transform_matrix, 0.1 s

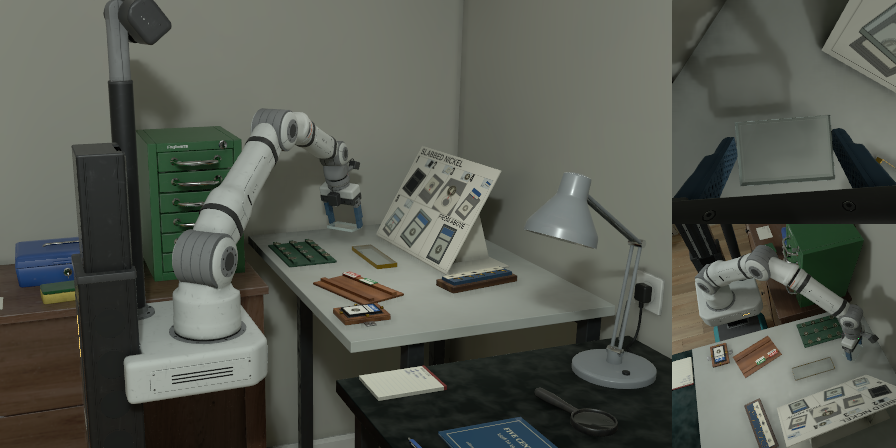R 586 540 60, 25 20 -95, 61 -79 -1, 85. Base. Camera -278 -1703 681, 34 91 -25, 94 -35 0
matrix: 0.751 0.612 0.248 0.586 0.579 -0.791 0.198 0.540 0.317 -0.005 -0.948 0.060; gripper: 0.085
base: 0.000 0.000 0.000

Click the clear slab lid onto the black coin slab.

matrix: 0.704 0.673 0.228 0.569 0.639 -0.740 0.210 0.487 0.310 -0.002 -0.951 0.060; gripper: 0.079
